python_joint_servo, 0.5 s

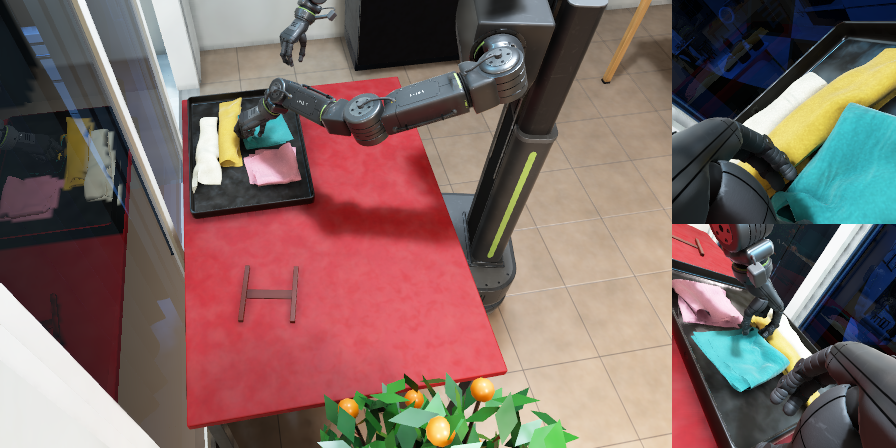R joints 63 54 -75 87 107 -39 -30, 571 -192 117, 1 27 -96, 67 72 21, 30, tips 12 18 104, 20 61 105, 5 61 105, -9 34 56, -18 33 50. L joints 68 11 -89 55 35 -52 72, 682 43 34, 8 -6 -100, -99 -12 -7, 32, tips 13 -17 104, 19 -62 105, 5 -62 105, -8 -33 55, -18 -32 50. Torso joints 702. Base. Camera 398 1180 1161, 2 -59 -81, -100 -4 1
right.servo_j([1.097, 0.949, -1.314, 1.520, 1.860, -0.684, -0.523])
right.gripper.move(0.030)
right.move_thumb(0.012, 0.018, 0.104)
right.move_index(0.020, 0.061, 0.105)
right.move_middle(0.005, 0.061, 0.105)
right.move_ring(-0.009, 0.034, 0.056)
right.move_little(-0.018, 0.033, 0.050)
left.servo_j([1.181, 0.186, -1.546, 0.958, 0.606, -0.903, 1.262])
left.gripper.move(0.032)
left.move_thumb(0.013, -0.017, 0.104)
left.move_index(0.019, -0.062, 0.105)
left.move_middle(0.005, -0.062, 0.105)
left.move_ring(-0.008, -0.033, 0.055)
left.move_little(-0.018, -0.032, 0.050)
torso.move(0.702)
base.move(0.000, 0.000, 0.000)

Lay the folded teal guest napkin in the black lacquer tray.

right.gripper.move(0.029)
right.move_thumb(0.013, 0.018, 0.104)
right.move_little(-0.017, 0.033, 0.050)
left.servo_j([1.181, 0.194, -1.545, 0.967, 0.605, -0.904, 1.263])
left.gripper.move(0.022)
left.move_thumb(0.013, -0.022, 0.104)
left.move_index(0.019, -0.057, 0.105)
left.move_middle(0.005, -0.057, 0.105)
left.move_ring(-0.008, -0.034, 0.055)
left.move_little(-0.017, -0.032, 0.050)
